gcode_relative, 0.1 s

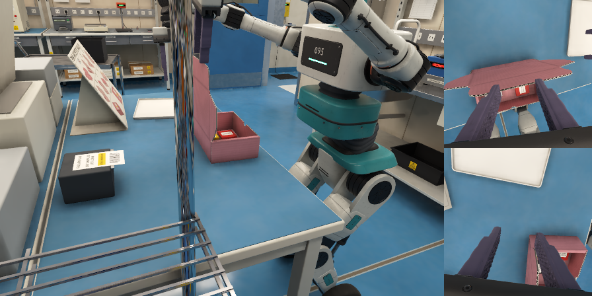R 576 -225 181, -1 21 -98, -99 10 3, 55. L 542 20 301, 0 -26 -97, 1 -97 26, 56. Base. Camera 746 837 431, -28 -85 -45, -95 30 3

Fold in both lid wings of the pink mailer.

T1 G91 G1 X0.0 Y0.0 Z0.0 A0.0 B0.0 C0.0 S57.3
T2 G91 G1 X-2.5 Y-0.4 Z-2.3
